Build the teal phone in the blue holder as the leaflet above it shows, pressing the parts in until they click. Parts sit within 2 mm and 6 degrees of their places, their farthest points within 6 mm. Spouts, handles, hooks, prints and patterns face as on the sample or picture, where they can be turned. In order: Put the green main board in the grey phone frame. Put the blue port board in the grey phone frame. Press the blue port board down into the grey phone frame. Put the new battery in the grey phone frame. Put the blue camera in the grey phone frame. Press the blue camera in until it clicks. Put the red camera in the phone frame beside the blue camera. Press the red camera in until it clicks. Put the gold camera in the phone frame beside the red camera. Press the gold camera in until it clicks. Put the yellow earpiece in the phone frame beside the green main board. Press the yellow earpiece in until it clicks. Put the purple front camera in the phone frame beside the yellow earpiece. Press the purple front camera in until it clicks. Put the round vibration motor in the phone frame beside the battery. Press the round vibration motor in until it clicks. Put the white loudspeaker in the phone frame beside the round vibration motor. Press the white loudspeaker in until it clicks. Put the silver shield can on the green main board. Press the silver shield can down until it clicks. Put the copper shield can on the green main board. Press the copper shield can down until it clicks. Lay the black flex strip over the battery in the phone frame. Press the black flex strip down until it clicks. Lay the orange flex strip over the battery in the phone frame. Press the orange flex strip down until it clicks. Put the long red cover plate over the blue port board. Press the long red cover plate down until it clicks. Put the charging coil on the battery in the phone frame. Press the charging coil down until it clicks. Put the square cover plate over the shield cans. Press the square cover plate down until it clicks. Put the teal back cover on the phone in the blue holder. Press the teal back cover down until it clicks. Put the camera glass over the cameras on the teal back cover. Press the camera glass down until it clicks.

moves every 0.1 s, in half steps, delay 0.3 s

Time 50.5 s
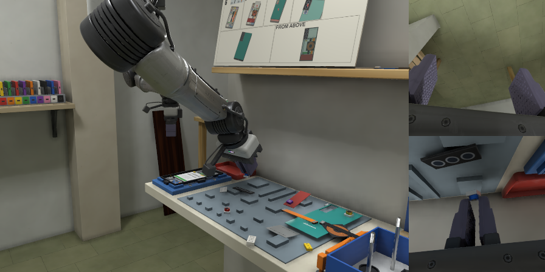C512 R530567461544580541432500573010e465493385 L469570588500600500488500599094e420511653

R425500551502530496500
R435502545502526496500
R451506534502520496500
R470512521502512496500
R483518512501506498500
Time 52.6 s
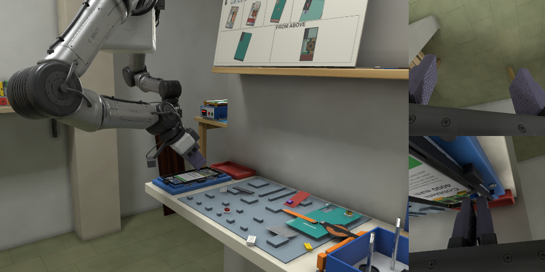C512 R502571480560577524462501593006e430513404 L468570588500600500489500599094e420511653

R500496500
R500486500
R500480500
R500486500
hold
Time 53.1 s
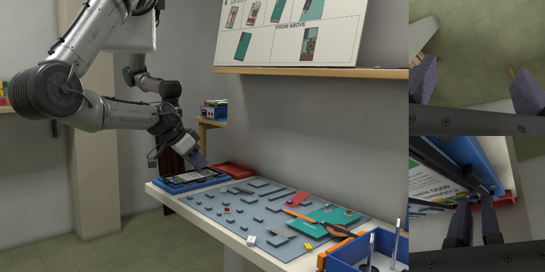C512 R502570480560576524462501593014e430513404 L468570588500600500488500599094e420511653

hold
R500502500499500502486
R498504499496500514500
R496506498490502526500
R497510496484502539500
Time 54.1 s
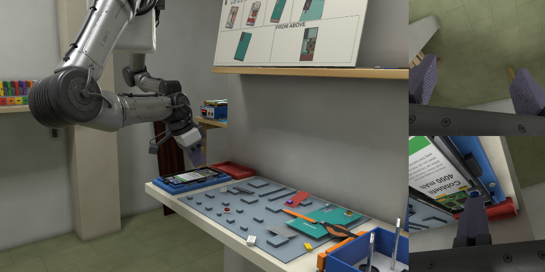C512 R501570479531594512463500593000e445520406 L468570588500600500489500599094e420511653

R496510500493500519500
R498514499
R500512500
R500506500
R500504500500496500500
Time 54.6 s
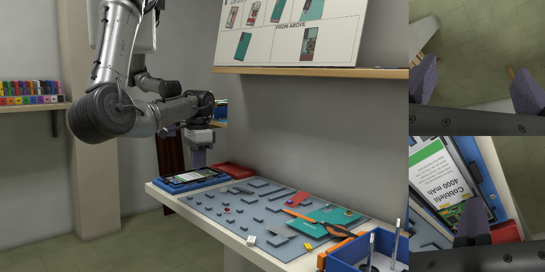C512 R499573479500600500463500593000e454525411 L469570588500600500488500599094e420511653

R500506500500492500500
R500512500
R500518500
R500524500
R500532500
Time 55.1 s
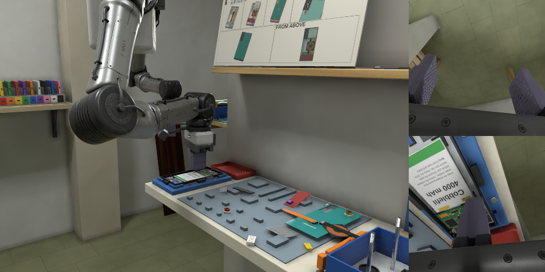C512 R499573479500600500459500591000e454525411 L468570588500600500489500599094e420511653

hold
hold
hold
R503510495
R506492483498502499521
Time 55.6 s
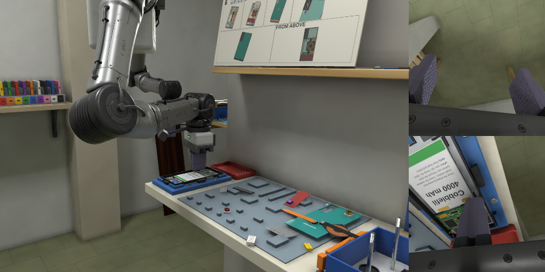C512 R499574479500600501459499591000e454525411 L468570587500600500489500599094e420511652

R518482447498504499500
R529482410500508500500
R536490395500510500500
R536496395500512500500
R535500397498512499500
R536500395498510499500
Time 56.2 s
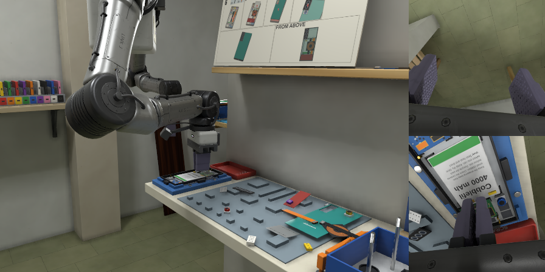C512 R504571465499600500463500593013e455514399 L469570588500600500488500599094e420511653

R534500394500510500500
R533500396500512500500
R532500404497510501500
R528502416497508501500
R522506440500506500500
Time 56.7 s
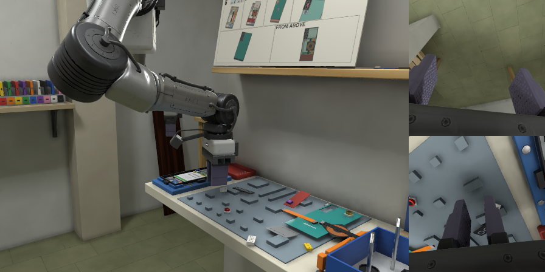C512 R513571436499600500473500596021e457494385 L468570588500600500488500599094e420511653

R513510462500504500500
R506508483
hold
R500500500
hold
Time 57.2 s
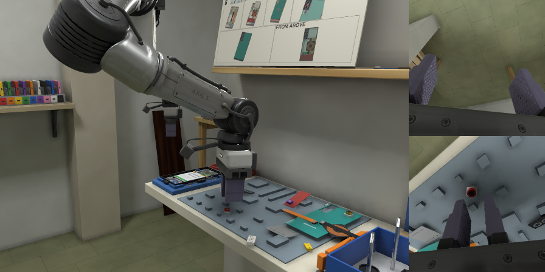C512 R519572419498600499479501598021e458488382 L468570588500600500488500599094e420511653

R500502500
R500512500500502500500
R500522500501502498500
R499524502
R500520500
R501512498
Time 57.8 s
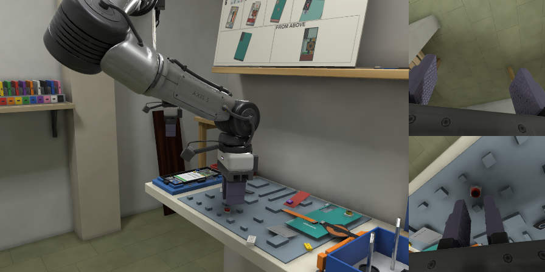C512 R520574418499600499480501598021e458490383 L468570588500600500488500599094e420511653

hold
hold
R499500502500500500497
hold
hold
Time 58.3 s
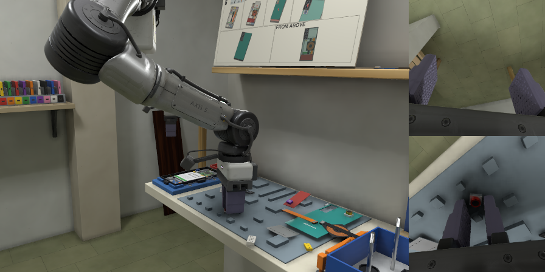C512 R520577418499600499480501598021e457492384 L468570588500600500488500599094e420511653

hold
R499500502500500500497
hold
R499500506502500501497
hold
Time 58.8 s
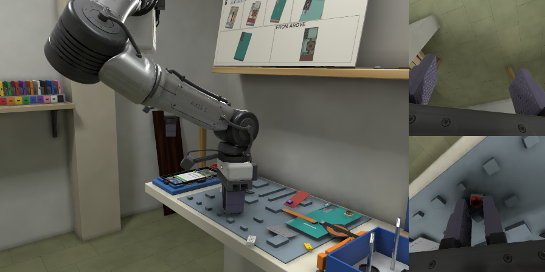C512 R520577418499600499480501598016e457492384 L469570587500600500489500599094e420511653

R499500506
hold
R499500506501500498497
hold
R499500506502500501500
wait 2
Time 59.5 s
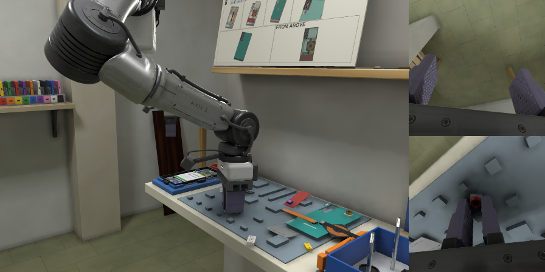C512 R520577418500600498480502598015e457492384 L468570587500600500489500599094e420511653

R499500506502500501510
R499500506502500501506
hold
hold
hold
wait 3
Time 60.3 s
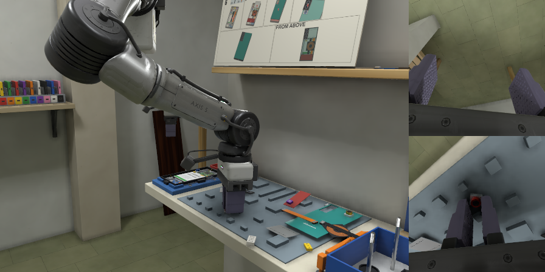C512 R520577418499600499480501598017e457492384 L468570587500600500488500599094e420511653

R500488500
R500476500
R501474498
R500478500
R497488501
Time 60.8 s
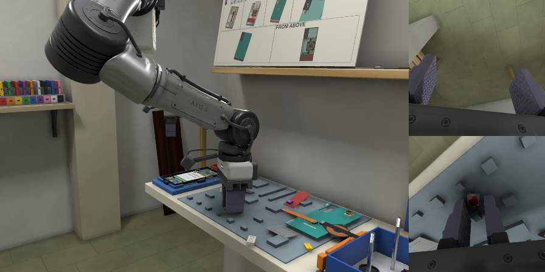C512 R520576419499600499480500598021e458490383 L468570588500600500488500599094e420511653

hold
hold
hold
R503512499501500498500
R504522497
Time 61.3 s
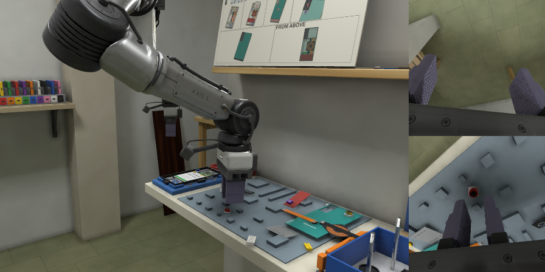C512 R519572419499600499480500598021e458487382 L468570588500600500488500599094e420511653

R501524498501498498500
R501520498
R501512498
hold
R500502500
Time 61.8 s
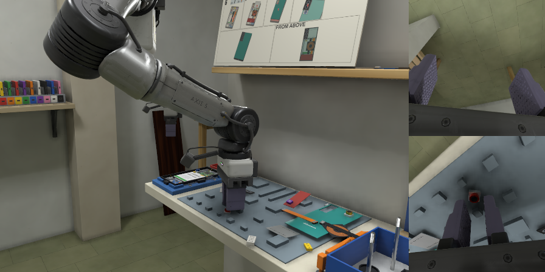C512 R520577418500600500480500598021e457491383 L468570588500600500488500599094e420511653

R500500500500500500497
hold
hold
hold
R500500500500500500497
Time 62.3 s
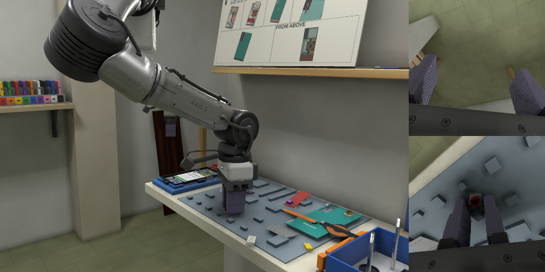C512 R520577418500600500480500598021e457491383 L468570588500600500488500599094e420511653

hold
R500500500500500500497
hold
R500500500500500500497
hold
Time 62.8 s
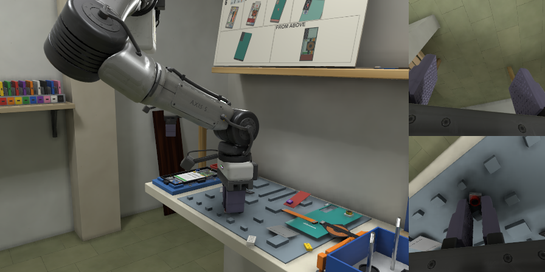C512 R520577418500600500480500598012e457491383 L468570588500600500488500599094e420511653

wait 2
R499480502500500500497
R498460510500498500500
R491464538500488500500
R483480574500476500500
R476492597500472500500
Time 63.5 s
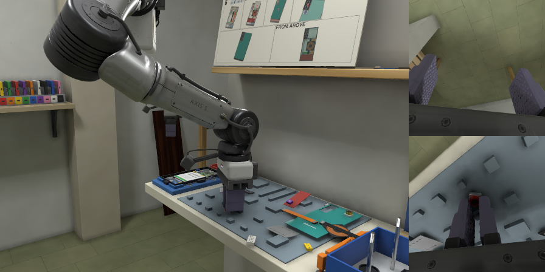C512 R520574419500600500479500598010e458488382 L468570588500600500488500599094e420511653

R476498603500470500500
R477500600500468500500
R477500600500468500500
R477502602500470500500
R477502602502470501500
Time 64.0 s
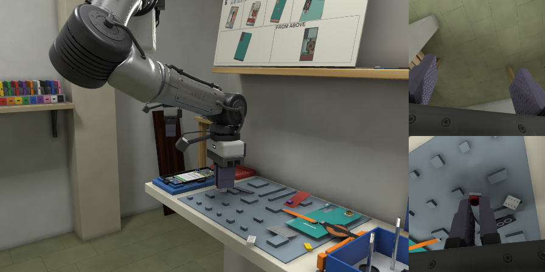C512 R515570441500600500457500590010e459499388 L468570588500600500488500599094e420511653

R477500600502470501500
R476500597500470500500
R479502587500474500500
R483502574500478500500
R490508550500484500500
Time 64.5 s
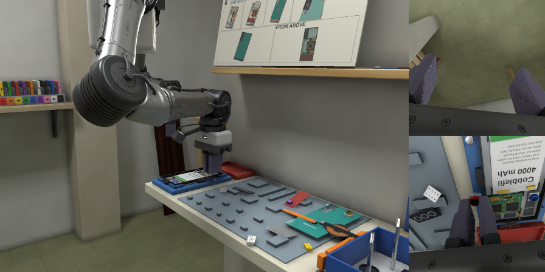C512 R508570468500600500433500574010e463517402 L468570588500600500488500599094e420511653

R493514530500490500500
R496510514
hold
R500500500
hold
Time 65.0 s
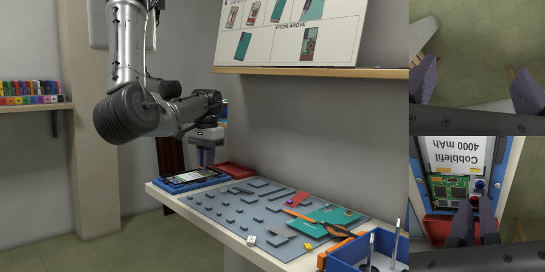C512 R505572483501600500422501562010e466525412 L468570588500600500488500599094e420511653

hold
R500502500499498502500
R499506497
R500508500
R500506500500498500500
hold
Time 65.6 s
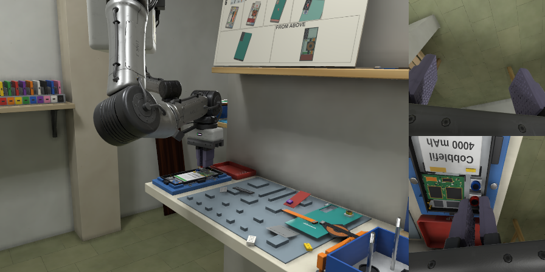C512 R505573484500600499421500561010e466525412 L468570588500600500488500599094e420511653

R500500500500500500505
hold
R500500500
hold
hold
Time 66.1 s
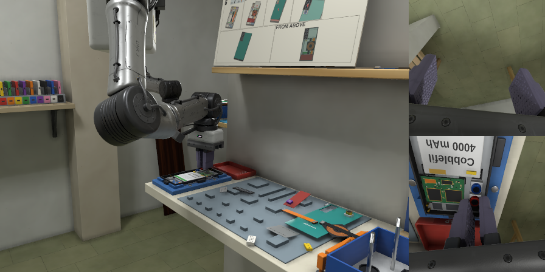C512 R504574483500600499421500561010e466525412 L468570588500600500488500599094e420511653

hold
R500498500
R500488500
R500480500
R500484500
hold
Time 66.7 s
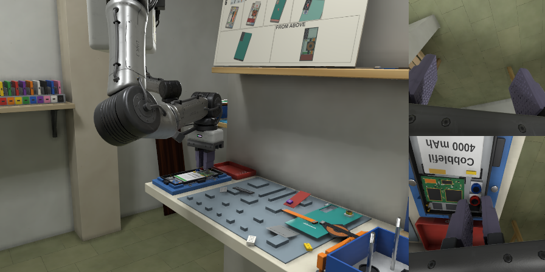C512 R504573484500600499421500561015e466525412 L468570588500600500488500599094e420511653

R500500500
hold
R500500500501500498485
R503500504506500496500
R505502504512500493500
R505502504516500490500
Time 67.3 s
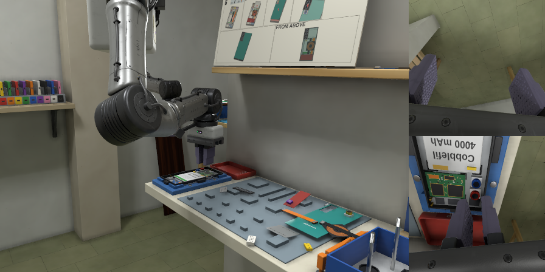C512 R504571483500600499421500561015e466525411 L468570588500600500488500599094e420511653

R503502504514502489500
R501508503508502493500
R499514502504500497500
R502518501
R500520500
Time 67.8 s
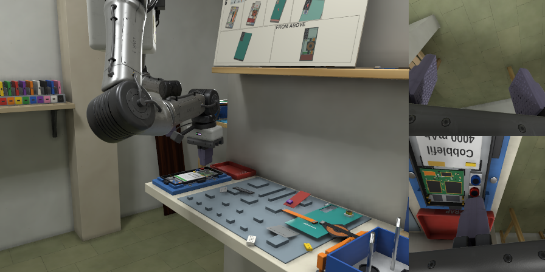C512 R505571484508599510421500562000e462523408 L468570588500600500488500599094e420511653

R501526498
R501532498
hold
hold
R501510498
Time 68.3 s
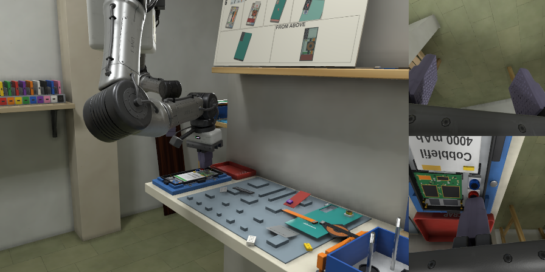C512 R505573485508599511421499561000e462523408 L469570587500600500489500599094e420511652

R508492493501500498522
R533480471506502496500
R559474446510502493500
R573482430511502494500
R577494430511502496500
